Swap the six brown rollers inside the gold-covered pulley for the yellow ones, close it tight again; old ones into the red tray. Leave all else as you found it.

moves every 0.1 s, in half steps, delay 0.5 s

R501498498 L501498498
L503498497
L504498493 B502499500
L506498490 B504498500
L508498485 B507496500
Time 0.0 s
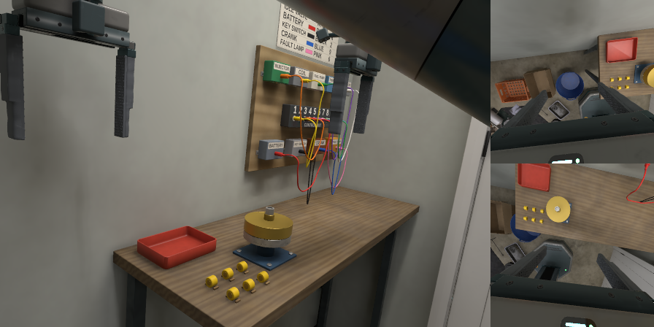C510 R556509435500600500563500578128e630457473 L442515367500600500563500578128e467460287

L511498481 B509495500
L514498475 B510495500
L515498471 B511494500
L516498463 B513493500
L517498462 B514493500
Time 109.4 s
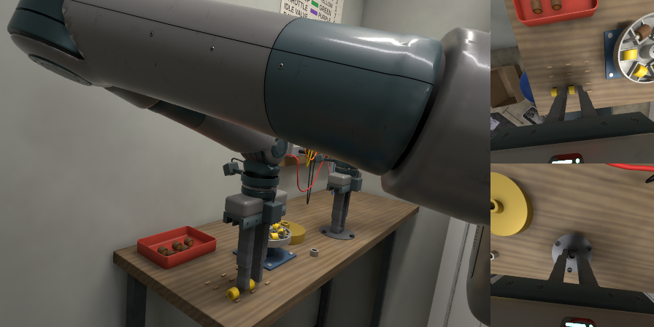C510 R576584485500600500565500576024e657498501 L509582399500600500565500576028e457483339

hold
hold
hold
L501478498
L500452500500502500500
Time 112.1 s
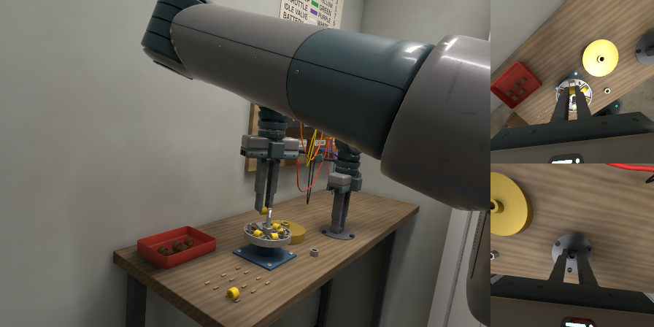C510 R575584485500600500565500576024e657498501 L516561446500600500594500533015e478477371

L500514494
L501520496
L503522497
L503524497
L503526497e502514507
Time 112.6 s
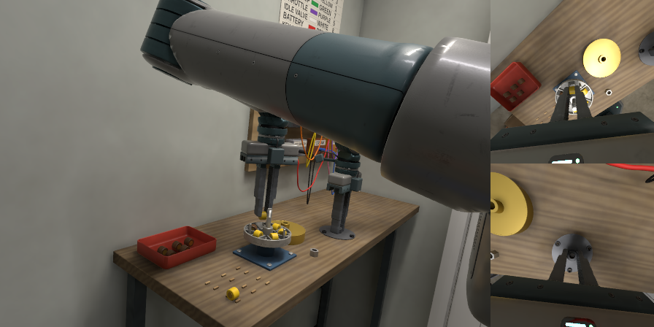C510 R576584485500600500565500576024e657498501 L516563446500600500594500533015e477479372

L500520497
hold
hold
hold
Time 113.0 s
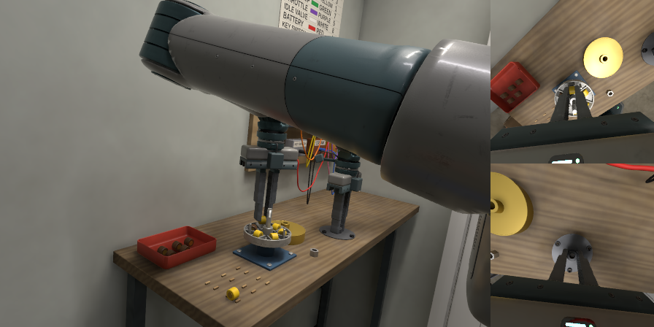C510 R576584485500600500565500576024e657498501 L516567445500600500594500534015e477481372

L500498497500498500503
L500494497
L501484498
L501470498
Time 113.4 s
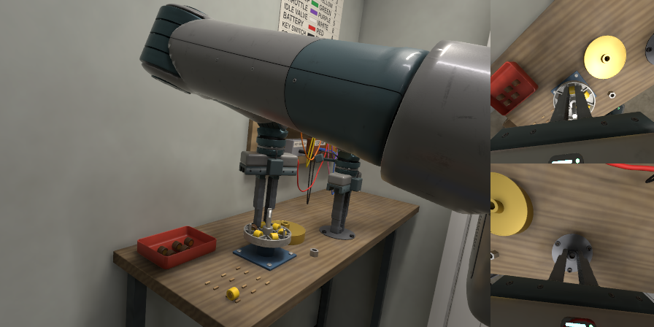C510 R576584485500600500565500576024e657498501 L516570445500600500594500534015e477482372

L501448498
L497430497501506498500
L481428497501528498500
L463438494500554500507e489482480
L460470473500578500500e474500466
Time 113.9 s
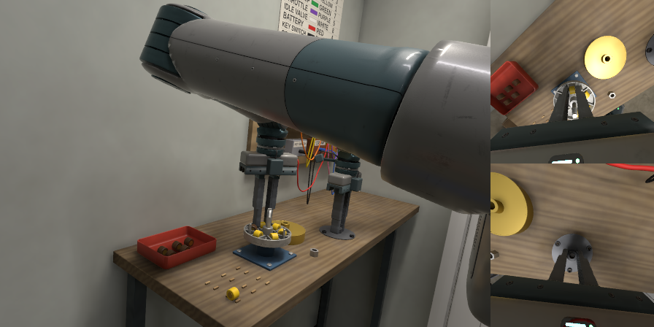C510 R576584485500600500565500576024e657498501 L516569445500600500594500534018e477481372

L467500453500588500500e466514463
L483532453500570500500e468530470
L493552465e479538487
L499562483e490542502
